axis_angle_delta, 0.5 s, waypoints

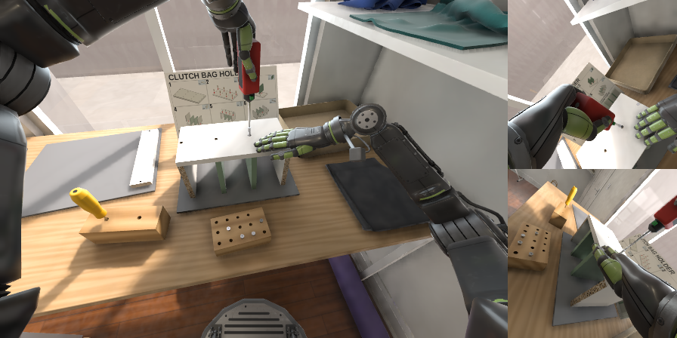R 480 -102 136, 7 23 -97, 22 95 24, 30, tips 55 104 74, 26 143 97, 4 155 100, -18 145 97, -40 123 85. L 564 20 360, 1 -2 -100, -97 23 -2, 26, tips 39 -27 121, 17 -73 125, 3 -64 123, -12 -62 121, -28 -64 109. Base. Head 0 47. Camera 97 0 526, 68 0 -73, 0 -100 0

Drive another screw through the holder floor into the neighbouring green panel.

right position: -0.3 -0.5 -2.3; rotation: -0.90 0.42 0.06 7.1; gripper: 1.5; thumb: 0.0 0.0 0.0; index: -0.1 -1.1 1.0; middle: 0.2 -3.0 2.3; ring: 0.1 -0.4 0.4
left position: 0.1 -0.1 -1.0; rotation: 0.05 0.80 -0.60 0.8; gripper: 1.1; thumb: -0.6 -4.1 -2.0; index: 0.3 2.9 -0.9; middle: 0.1 0.9 -0.4; ring: 0.0 0.2 -0.1; little: 0.0 0.0 0.0
base: 0.0 0.0 0.0
head: -0.1 -0.1
